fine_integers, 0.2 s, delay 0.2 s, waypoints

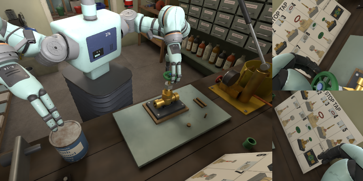R 393 -407 294, 0 0 -100, 100 0 0, 81, tips 13 -10 103, 18 89 104, 3 90 105. L 487 -7 211, 0 0 -100, -76 64 0, 62, tips 12 -1 104, 20 -76 105, 5 -76 106. Base. Camera 679 -439 533, -49 58 -66, 77 63 -2
39297,-40671,29433,-22192,-22195,-2,8060,1259,-1032,10330,1784,8896,10429,338,8961,10529,48734,-726,21144,13241,-28474,-45,6210,1224,-106,10431,2022,-7580,10524,531,-7573,10562,0,0,0

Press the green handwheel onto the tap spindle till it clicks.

39282,-40679,29441,-22203,-22207,-3,8060,1258,-1032,10331,1784,8896,10429,337,8961,10529,48734,-726,21344,13241,-28475,-45,7055,1231,256,10427,2018,-8075,10513,527,-8081,10554,6,-34,3
